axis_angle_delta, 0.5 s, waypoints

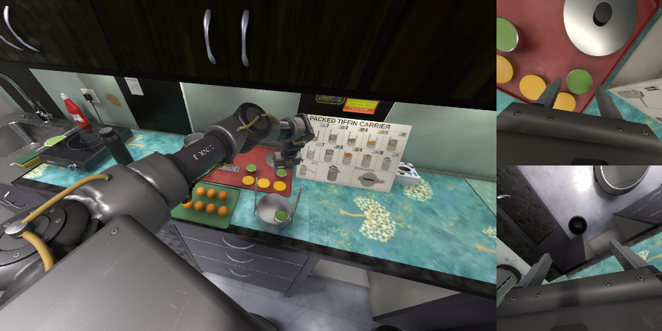R 355 -524 327, 0 0 -100, 0 100 0, 110. L 708 228 56, 16 13 -98, 63 -78 0, 64. Base. Head 33 44. Camera 119 44 663, 61 39 -69, 54 -84 0

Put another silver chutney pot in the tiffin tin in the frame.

right position: 0.0 0.0 0.0
left position: 0.4 0.2 -2.3; rotation: -0.31 -0.93 -0.20 0.1
base: 0.0 0.0 0.0
